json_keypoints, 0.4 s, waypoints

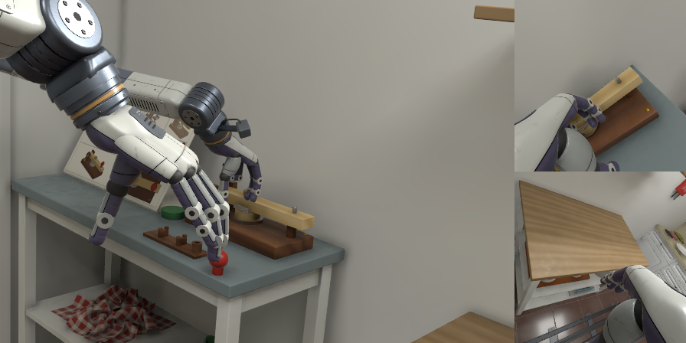R 488 -282 1161, 0 0 -100, 100 0 0, 96, tips 15 -12 123, 21 106 124, 4 106 125, -13 107 122, -28 104 102. L 573 455 996, 0 1 -100, -71 -70 0, 59, tips 15 -10 124, 24 -84 125, 6 -83 125, -10 -41 66, -22 -40 58. Base. Camera 562 -963 1409, 3 97 -24, 100 -1 8
{"right": {"points": [488.2, -281.9, 1280.6, 430.2, -281.8, 1160.6, 546.2, -281.9, 1160.6], "thumb": [14.9, -12.0, 123.1], "index": [21.1, 105.6, 124.2], "middle": [4.0, 106.3, 125.3], "ring": [-12.5, 106.7, 121.6], "little": [-28.1, 104.4, 102.2]}, "left": {"points": [572.8, 453.9, 1116.5, 544.7, 427.0, 996.3, 600.6, 482.4, 996.6], "thumb": [15.4, -9.9, 124.0], "index": [23.9, -83.6, 125.2], "middle": [5.8, -83.5, 124.9], "ring": [-10.1, -40.6, 65.6], "little": [-21.8, -39.9, 58.4]}, "base": [0.0, 0.0, 0.000]}

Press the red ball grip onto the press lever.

{"right": {"points": [488.4, -281.8, 1280.9, 430.4, -281.8, 1160.9, 546.4, -281.9, 1160.9]}, "left": {"points": [545.0, 317.8, 1071.6, 511.3, 298.6, 951.5, 578.6, 338.8, 951.8], "thumb": [15.2, -9.4, 124.0], "index": [23.3, -83.8, 125.1], "middle": [5.5, -83.4, 125.0], "ring": [-10.1, -40.5, 64.9], "little": [-20.8, -39.0, 59.2]}}
